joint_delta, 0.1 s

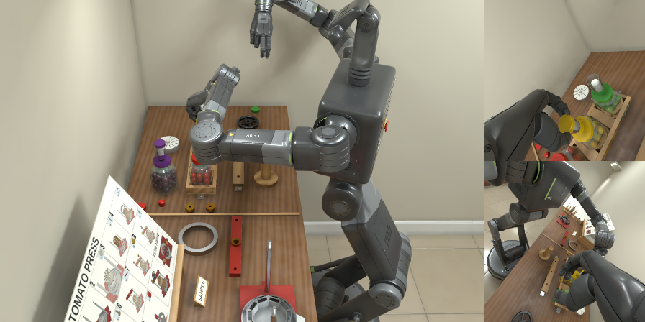R joints 88 65 -58 93 128 -106 -65, 370 -315 373, 2 0 -100, -29 96 0, 26, tips 15 26 124, 23 67 125, 7 67 125, -10 40 65, -21 39 59. L joints 82 9 -82 91 45 -88 73, 510 -58 210, 1 3 -100, -100 9 -1, 28, tips 6 -24 124, 24 -65 125, 8 -69 126, -10 -43 56, -22 -42 51. Torso joints 387. Base. Camera -139 1238 1191, 28 -73 -63, -93 -36 0

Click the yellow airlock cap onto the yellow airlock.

R500498500499499500500501i500500500m500500500r500500499l500500500 L499500500496503501496485t503479494i498511496m499511496r500500500l500500500 B500500500
